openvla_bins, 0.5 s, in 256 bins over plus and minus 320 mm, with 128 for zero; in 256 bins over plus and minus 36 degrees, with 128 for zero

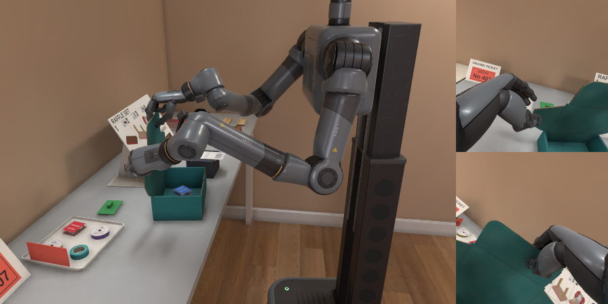R -234 -93 1179, -42 84 33, -91 -40 -13, 0, tips 17 40 122, 24 54 124, 6 55 123, -13 40 61. L -225 36 1006, -18 34 92, 97 -11 23, 30, tips 17 -24 124, 26 -70 125, 6 -70 124, -13 -40 67. Base. Camera 622, -2 -93 -36

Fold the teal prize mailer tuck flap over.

136 131 129 131 96 209 0 128 128 128 128 128 128 128 128 128 128 128 127 128 128 128 128 128 128 79 128 128 128 128 128 128 128 128 128 128 128 128 128 128 128
